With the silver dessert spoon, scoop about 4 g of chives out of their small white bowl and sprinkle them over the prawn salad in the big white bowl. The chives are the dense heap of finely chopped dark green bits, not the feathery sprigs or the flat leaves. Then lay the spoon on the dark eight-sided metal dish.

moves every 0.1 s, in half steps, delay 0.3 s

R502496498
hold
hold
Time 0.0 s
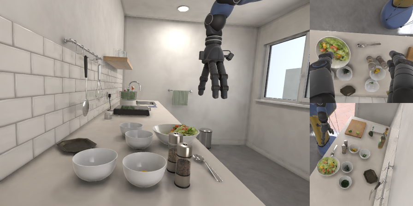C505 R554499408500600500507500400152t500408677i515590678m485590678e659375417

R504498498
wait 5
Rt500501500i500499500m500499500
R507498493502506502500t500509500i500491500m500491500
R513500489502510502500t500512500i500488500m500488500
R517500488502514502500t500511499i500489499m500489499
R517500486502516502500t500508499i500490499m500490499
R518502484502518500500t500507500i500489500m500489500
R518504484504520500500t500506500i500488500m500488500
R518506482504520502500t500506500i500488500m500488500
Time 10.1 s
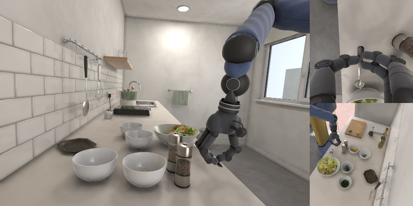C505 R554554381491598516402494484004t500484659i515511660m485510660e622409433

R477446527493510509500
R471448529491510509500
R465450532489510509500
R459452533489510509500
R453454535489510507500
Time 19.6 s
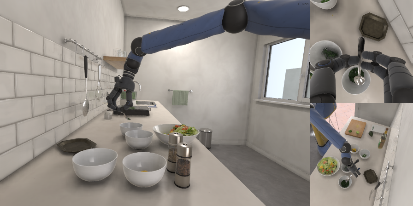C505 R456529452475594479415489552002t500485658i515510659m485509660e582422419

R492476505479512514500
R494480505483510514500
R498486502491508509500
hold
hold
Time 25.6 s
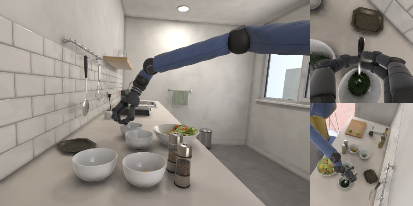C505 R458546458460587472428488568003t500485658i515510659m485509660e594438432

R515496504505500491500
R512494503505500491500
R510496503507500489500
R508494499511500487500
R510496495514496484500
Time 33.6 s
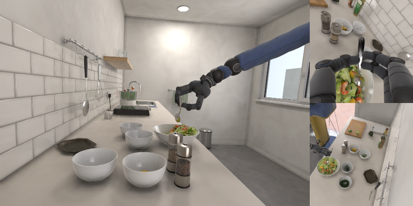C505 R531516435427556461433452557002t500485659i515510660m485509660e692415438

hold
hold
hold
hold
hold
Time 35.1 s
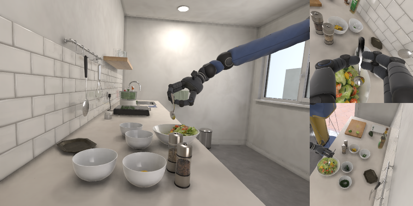C505 R521513438430562464432458560002t500485659i515510660m485509660e686416439

R416494519493510487500
R429498516495508488500
R449500512497506492500
R461496508498506496500e455556513
R463494508496506496500e451558511
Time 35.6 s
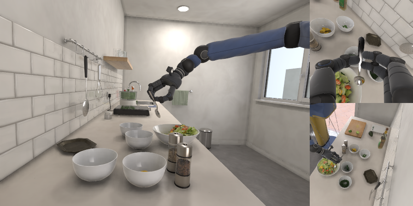C505 R498512444436569465432473568002t500485659i515510660m485509660e664426445

R463498508495506494500
R466502506
R476500505500502498500
R482496504498502496500
R482494502
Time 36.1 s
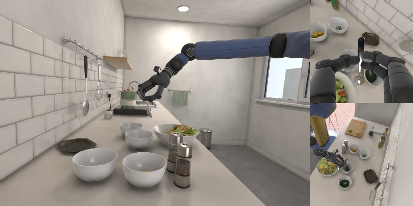C505 R486513447439571465434479572002t500485659i515510660m485509660e650438448

R482498502498504498500e468510497
R482498502498504498500e470508497
R482500502498502498500e463498494
R482498502498502498500e465486492
R480498502498502498500e465480490
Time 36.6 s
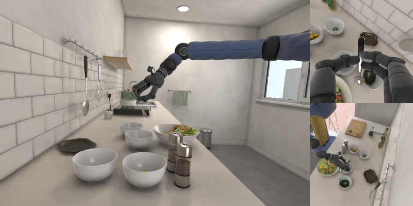C505 R480514449440571464435483574002t500485659i515510660m485509660e642441448

R476498505498504496500
R472500505498504496500
R468500505496504496500
R469500507496504496500
R469500507496504496500
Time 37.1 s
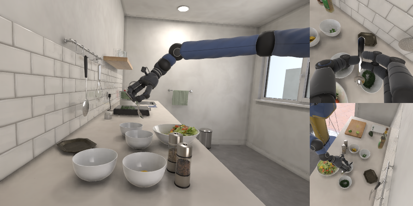C505 R474515451442573464437487576002t500485659i515510660m485509660e633437446

R465500508496504496500
R459502508496504496500
R455504509496504496500
R453504509493506495500
R453504511493506495500
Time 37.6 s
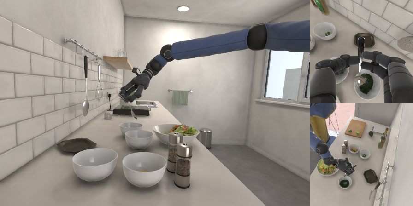C505 R463516454444573462439494579002t500485659i515510660m485509660e620431441

R457504509494506497500
R474500505
R496496500500502500500
R506492497
hold
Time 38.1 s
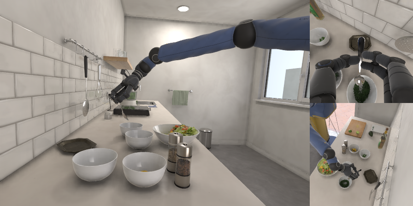C505 R451519457446574460442502581002t500485659i515510660m485509660e601432434

hold
R502496498
R504496498
R506496497
hold
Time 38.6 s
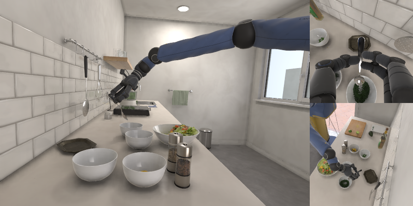C505 R450518458446574460442501582002t500485659i515510660m485509660e600432433

hold
R504494498
hold
R504510498498498500500
R504534498496496498500
R504552500
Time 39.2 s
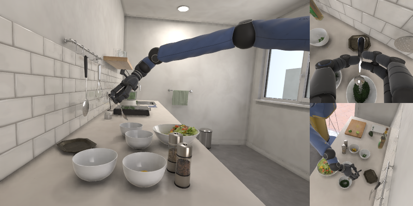C505 R451518458446574460442501582002t500485659i515510660m485509660e601432433

R504552500498498500500
R508544501
R512532501
R513526505496504502500
R511528509492506501500
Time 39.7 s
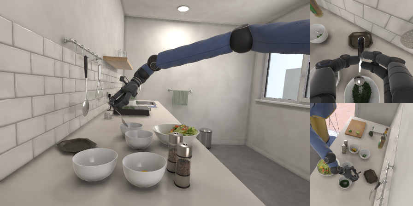C505 R451529458447573457440504580002t500485659i515510660m485509660e598438433

R509528509494506497500
R504524502501504492500
R503516494511500489500
R507512487517494488500
R511510489517494486500
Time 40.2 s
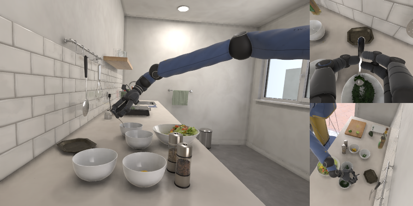C505 R453538460446572456443508582002t500485659i515510660m485509660e598444435

R512510495514496484500
R512508499513496489500
R516506496513494493500
R518504496511494493500
R516502496509496489500
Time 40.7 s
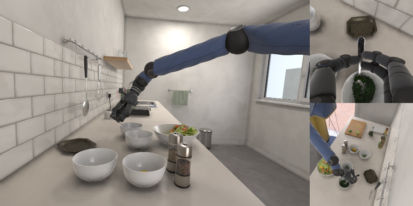C505 R454544459457582463441505581002t500485659i515510660m485509660e590439430

R514502500507500489500
R512498503505500493500
R515496506505500493500
R513494505505500491500t500502499i500498498
R510494499509496489500
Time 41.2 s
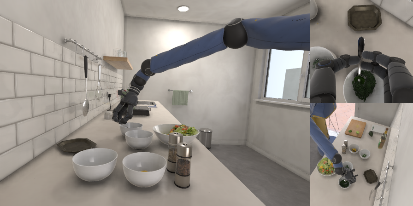C505 R458547459465588469438503579002t500485659i515510660m485509660e587434426

R511498493513492487500
R511496489515490486500
R513496489517488486500
R513498489517488486500
R511498487518488482500
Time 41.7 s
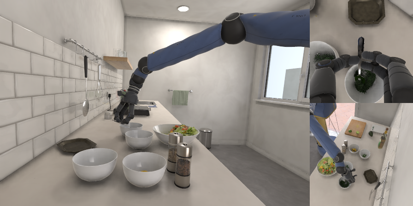C505 R461547460474593474436503577002t500485659i515510659m485509660e581430421

R504498485520484482500
R498496482521478486500
R498494482521474488500
R500492482521472488500
R502490482519472488500
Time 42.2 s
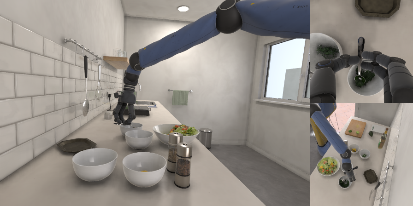C505 R463548458489599487427501569002t500485659i515510659m485509659e570423410

R506490483517470488500
R510488483515470488500
R512488485515470488500
R515486486513472489500i500499500e470502461
R517486486511474489500e477506472
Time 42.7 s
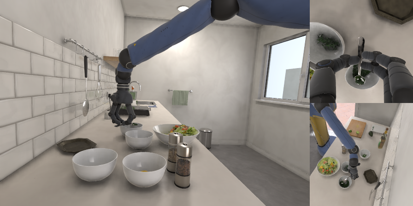C505 R463547454502600503412500547002t500485659i515510659m485509659e559417395

R519488488511474489500e482508480
R519488490509476491500e486506485
R519488490507478491500e489508491
R519488490505480491500e491510495
R513490493505488493500e489514495
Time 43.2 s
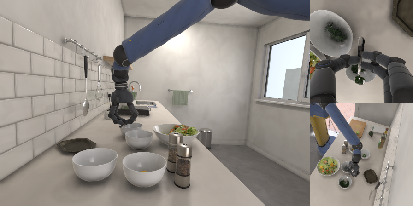C505 R467545451509598516403505522002t500485659i515510659m485509659e555411387

Re487518493
hold
R502496498500500500500
hold
hold
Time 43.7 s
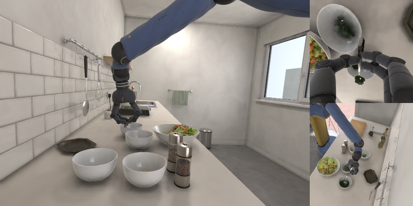C505 R470543450512597522401510509002t500485659i515510659m485509659e556409386

R506496497
R521492490500510500500e506512515
R540488482500518500500e522506532
R552484478500524502500e533506547
R558484476500526500500e535506547
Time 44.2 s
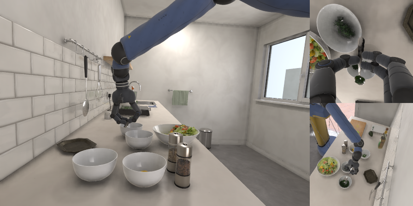C505 R470543450512597521401510509002t500485659i515510659m485509659e556409386

R562482475498528500500e534498539
R563480473496530500500t500503498i500500501
R566478475494528501500
R566476477490528503500
R566474479487526505500
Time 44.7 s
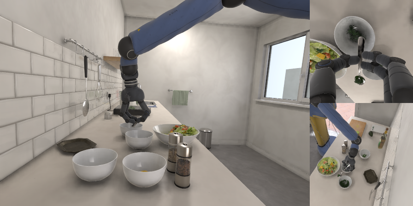C505 R483540445515597518405509530002t500485659i515510659m485509659e568405398

R565472483485522506500
R559470486481518508500e578502556
R555468488477514511500e586504555
R548466493473508513500e593516560
R542464498469502515500e595532564
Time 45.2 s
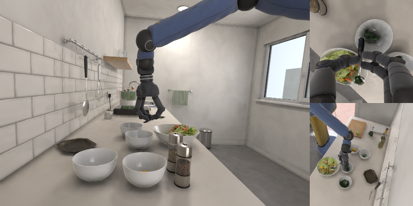C505 R500535438513599506414508551002t500485659i515510660m485509660e590401413

R536466500470500517500e591542561
R532470503472500517500
R531472505473500515500
R529474505475500515500
R526478503477500513500
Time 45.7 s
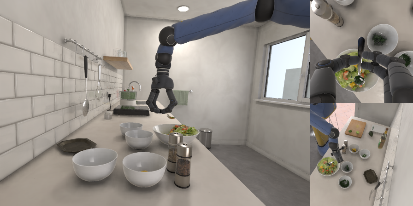C505 R511527436499598481416509554002t500485659i515510660m485509660e618405430

R526480503479500512500
R525480505481500512500
R527480505479498512500e540532518
R527482507479500512500e537514510
R527482509479500512500e535508506
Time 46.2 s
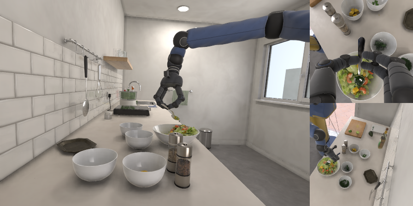C505 R518521437485591460415509552002t500485659i515510660m485509660e639419441

R527482511477500514500e537512506
R528480513475500515500e539518508
R528480515474500517500e539526510
R526484517474500517500e533530511
R524486518474500517500e529538511
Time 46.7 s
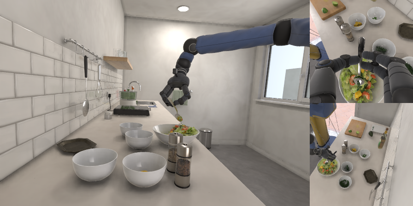C505 R523516439474578443414508550002t500485659i515510660m485509660e652424444

R520488518476500517500e525544511
R515492512483500512500e511534507
R508494503490500505500e498518504
Re492510503
R502496496
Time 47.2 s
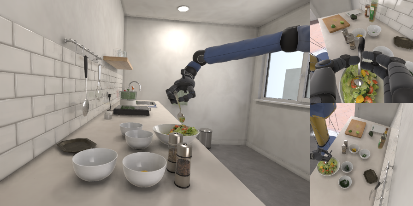C505 R529512444464558427413506549002t500485659i515511660m485509660e664431447

R502496496
hold
hold
hold
R502496496
